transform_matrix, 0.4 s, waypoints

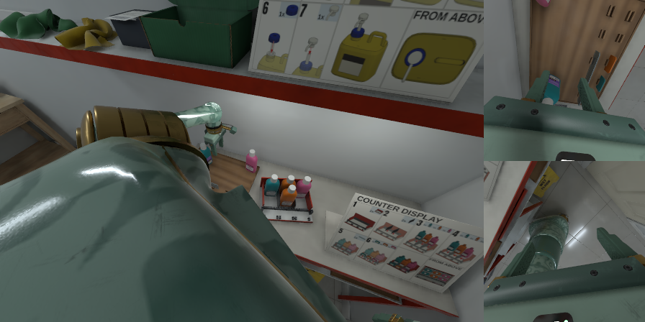R 326 -249 187, 0 0 -100, 0 -100 0, 110. L 251 578 210, 0 -1 -100, -84 -54 0, 52. Base. Head 57 51. Camera 54 64 791, 34 52 -78, 84 -55 0
right matrix: 1.000 -0.001 -0.001 0.326 -0.001 -1.000 0.001 -0.249 -0.001 -0.001 -1.000 0.187; gripper: 0.110
left matrix: 0.540 -0.841 0.004 0.251 -0.841 -0.540 -0.006 0.578 0.008 0.000 -1.000 0.210; gripper: 0.052
base: 0.000 0.000 0.000
head: 0.993 0.899

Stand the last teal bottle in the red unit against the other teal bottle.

right matrix: 1.000 -0.001 -0.001 0.326 -0.001 -1.000 0.000 -0.249 -0.001 0.000 -1.000 0.187
left matrix: 0.085 -0.996 0.004 0.208 -0.996 -0.085 -0.001 0.684 0.002 -0.004 -1.000 0.198
head: 0.992 0.898
